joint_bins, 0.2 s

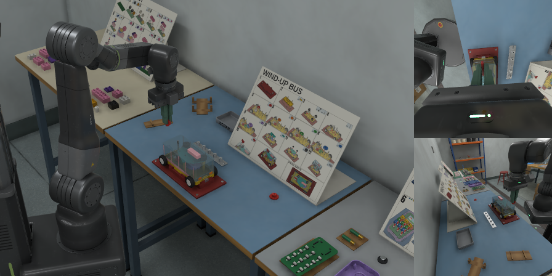R joints -48 15 94 0 71 112, 368 245 957, 0 -1 -100, 90 44 0, 5. Torso joints 337. Base. Camera 130 -1336 1980, 19 80 -57, 97 -23 0

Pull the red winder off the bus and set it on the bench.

105 135 121 128 128 151 1 128 128 128 128
